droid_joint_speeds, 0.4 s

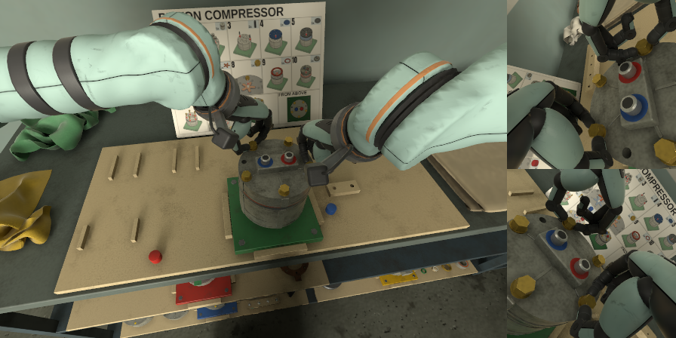R joints 138 68 -108 136 91 -68 107, 446 -98 164, -1 -1 -100, 96 26 -1, 6, tips 14 25 91, 15 50 92, 6 37 60. L joints 101 51 -66 113 98 -78 62, 496 -5 162, -1 1 -100, -66 75 1, 6, tips 15 -25 91, 15 -50 92, 6 -36 60. Torso joints 154. Base. Head -1 37. Camera 207 -2 459, 63 -1 -78, -2 -100 0

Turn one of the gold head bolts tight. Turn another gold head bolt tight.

[-0.03, 0.02, 0.03, -0.01, -0.01, 0.03, -0.13, 1.00, 0.000, 0.007, -0.007, 0.003, -0.013, -0.009, 0.000, -0.001, -0.009, 0.03, 0.00, -0.03, 0.02, -0.03, -0.02, 0.13, 1.00, -0.001, -0.005, -0.006, 0.004, 0.015, -0.007, 0.000, 0.000, -0.008, 0.000, 0.000, 0.000, 0.000, 0.00, 0.00]
